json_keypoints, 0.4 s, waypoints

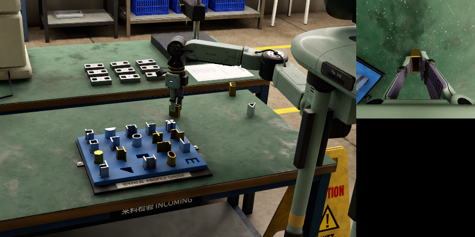R 795 281 34, 0 0 -100, 68 -73 0, 19. Base. Camera -870 901 851, 84 -32 -44, -34 -94 4
{"arm": {"points": [794.6, 281.6, 153.6, 781.2, 295.6, 33.6, 807.9, 267.1, 33.6]}, "base": [0.0, 0.0, 0.000]}

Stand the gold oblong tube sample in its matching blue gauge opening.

{"arm": {"points": [734.6, 324.7, 225.1, 722.7, 333.8, 105.1, 746.5, 315.6, 105.1]}, "base": [-0.1, 0.2, 0.000]}
